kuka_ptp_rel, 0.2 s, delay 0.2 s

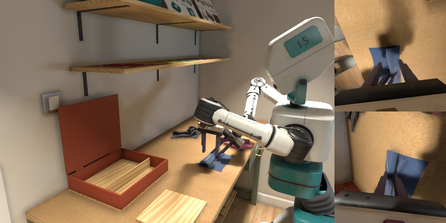R joints 116 35 -128 138 44 -63 25, 440 -115 27, 61 13 -78, -79 -1 -61, 23. L joints 110 14 -105 95 108 -70 -13, 439 -26 74, 5 -16 -99, 100 1 5, 61. Torso joints 256. Base. Camera 30 1109 596, 49 -83 -25, -86 -51 -1

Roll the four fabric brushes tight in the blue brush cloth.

R: PTP_REL {A1 -3.29, A2 -1.68, A3 -1.25, A4 2.04, A5 -8.14, A6 -6.58, A7 3.83}
L: PTP_REL {A1 -2.57, A2 -2.99, A3 1.07, A4 -8.00, A5 3.77, A6 -4.20, A7 -3.99}
L: GRIP(63.6)
